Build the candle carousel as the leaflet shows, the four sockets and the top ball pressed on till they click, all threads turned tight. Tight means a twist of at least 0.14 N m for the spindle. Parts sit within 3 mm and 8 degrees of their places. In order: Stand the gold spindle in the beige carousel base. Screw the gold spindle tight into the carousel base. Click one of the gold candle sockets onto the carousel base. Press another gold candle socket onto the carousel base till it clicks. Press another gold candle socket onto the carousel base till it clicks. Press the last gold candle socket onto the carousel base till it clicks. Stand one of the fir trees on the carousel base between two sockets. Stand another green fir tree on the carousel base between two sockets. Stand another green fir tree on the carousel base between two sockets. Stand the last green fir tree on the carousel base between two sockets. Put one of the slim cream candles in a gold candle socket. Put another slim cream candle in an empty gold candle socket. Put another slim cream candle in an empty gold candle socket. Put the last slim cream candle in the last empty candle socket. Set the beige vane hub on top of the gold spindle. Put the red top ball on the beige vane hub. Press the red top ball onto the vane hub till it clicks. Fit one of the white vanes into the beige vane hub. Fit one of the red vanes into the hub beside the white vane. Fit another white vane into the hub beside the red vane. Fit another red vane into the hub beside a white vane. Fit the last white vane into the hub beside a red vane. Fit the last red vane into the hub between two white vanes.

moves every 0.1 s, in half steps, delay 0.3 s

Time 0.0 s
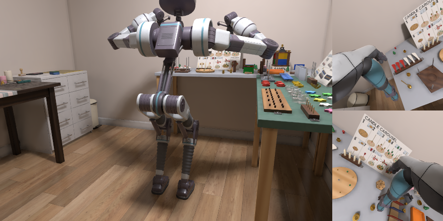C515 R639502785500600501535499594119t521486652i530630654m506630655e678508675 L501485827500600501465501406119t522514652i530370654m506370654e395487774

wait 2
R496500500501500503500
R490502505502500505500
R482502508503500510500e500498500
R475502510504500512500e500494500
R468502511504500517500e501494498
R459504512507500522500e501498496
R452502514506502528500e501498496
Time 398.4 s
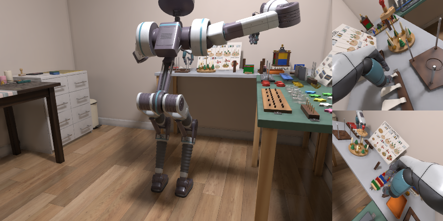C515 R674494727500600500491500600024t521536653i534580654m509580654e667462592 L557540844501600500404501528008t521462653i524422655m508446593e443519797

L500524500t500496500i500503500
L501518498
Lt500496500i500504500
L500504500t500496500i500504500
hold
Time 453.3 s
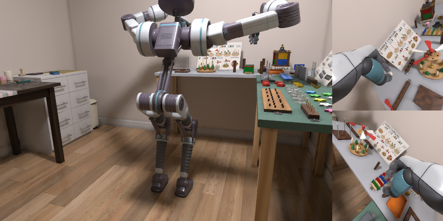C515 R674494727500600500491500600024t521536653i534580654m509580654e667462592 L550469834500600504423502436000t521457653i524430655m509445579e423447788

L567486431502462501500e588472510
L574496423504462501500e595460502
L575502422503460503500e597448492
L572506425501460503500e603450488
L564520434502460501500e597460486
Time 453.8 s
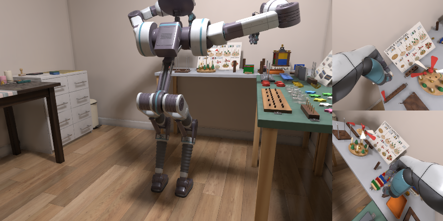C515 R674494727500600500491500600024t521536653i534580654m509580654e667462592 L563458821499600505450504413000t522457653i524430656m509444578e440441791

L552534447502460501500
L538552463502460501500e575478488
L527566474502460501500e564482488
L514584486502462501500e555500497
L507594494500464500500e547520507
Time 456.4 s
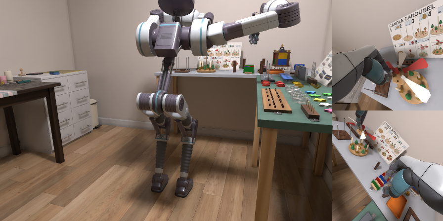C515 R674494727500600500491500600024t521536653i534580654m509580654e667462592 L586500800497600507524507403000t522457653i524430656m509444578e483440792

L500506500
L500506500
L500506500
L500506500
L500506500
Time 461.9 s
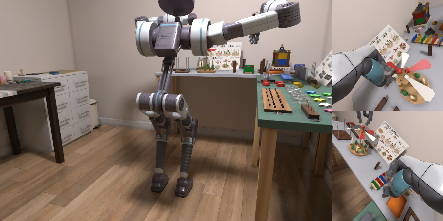C515 R674494727500600500491500600024t521536653i534580654m509580654e667462592 L588496809505600506425508434008t522462653i524422655m509446588e450452797

L422492552497522501500e424526490
L414496557499526502500e419534488
L408500561499528502500e423540488
L408502561499528502500e432538487
L410510562499528502500e439542487
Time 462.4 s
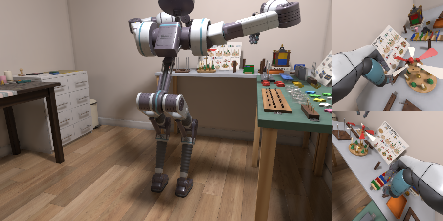C515 R674494727500600500491500600024t521536653i534580654m509580654e667462592 L572491820505600504416507446008t522462653i524422655m509446592e436455795

L416520558499528502500e450542490
L419534555497528503500e455542489
L424546552497528503500e462540492
L428560549499528502500
L433570547499526502500
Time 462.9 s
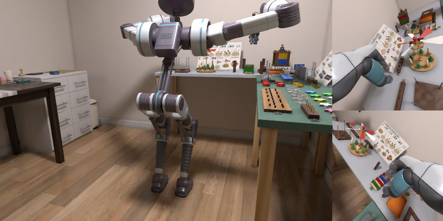C515 R674494727500600500491500600024t521536653i534580654m509580654e667463592 L550494835505600503405505469008t522462653i524422655m509446592e418466792

L433578545499526504500
L436578544499528504500
L436580544501528503500e490542498
L436580544501528503500e491536496
L434578543499526502500e496534499
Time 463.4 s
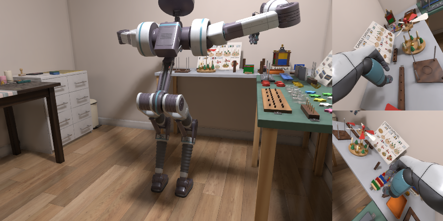C515 R674494727500600500491500600024t521536653i534580654m509580654e667462592 L531510847503600501400503493008t522462653i524422655m509446592e410478790

L437574542499526504500e504532501
L445568539499524504500e507530503
L454560532499522504500e514522508
L463546524501516503500
L473532520501512503500
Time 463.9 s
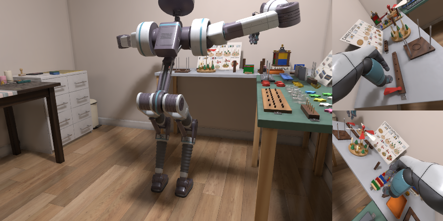C515 R674494727500600500491500600024t521536653i534580654m509580654e667462592 L515530858502600501402502517008t522462653i524422655m509446592e409488790

L485518511
hold
hold
hold
L500504494
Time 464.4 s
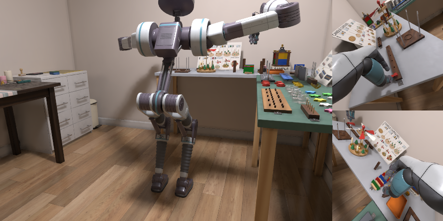C515 R674494727500600500491500600024t521536653i534580654m509580654e667462592 L508540863501600500404501528008t522462653i524422655m509446592e411493791

L500512489
L499520487
L499524487
L499528491
L500530496t500498500i500502500
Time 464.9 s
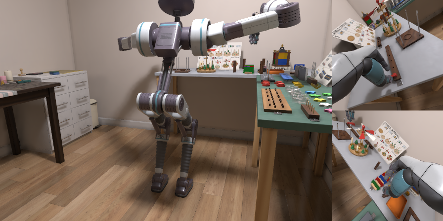C515 R674494727500600500491500600024t521536653i534580654m509580654e667462592 L508541862500600500404500528008t522462653i524422655m509446592e410493791

L501526498t499495500i500505500
L500520500t499495500i500505500
Lt500495500i501505500
Lt500499500i501505500
L501500498i500505500
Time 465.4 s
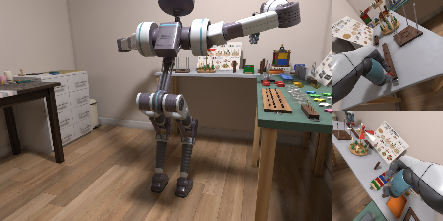C515 R674494727500600500491500600024t521536653i534580654m509580654e667462592 L508548860500600500404500528004t521459653i524425655m509446592e409496790

Lt500496499i500503499
Lt501491498i501505498m500500498
Lt502487496i502509496m500501496
L500496500
L500488500t501488497i501510497m500500496
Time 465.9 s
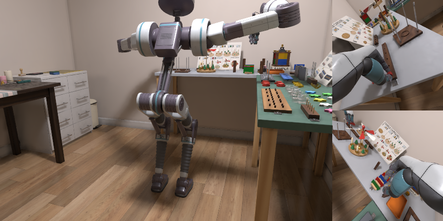C515 R674494727500600500491500600024t521536653i534580654m509580654e667462592 L508548860500600500404500528000t521458654i524429655m509446592e409497790

L500480500m500500496
L500474500m500500496e498484499
L500474500i502511496m500500496
L500474500
L500480500m500500496
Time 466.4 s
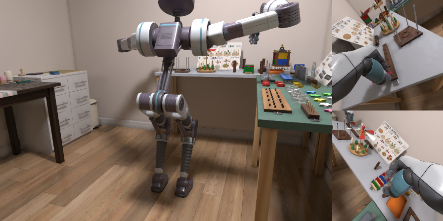C515 R674494727500600500491500600024t521536653i534580654m509580654e667462592 L508546860500600500404500528000t521456653i524429655m509446586e409496790

L500484500
hold
Lt502489497m500499498
hold
hold
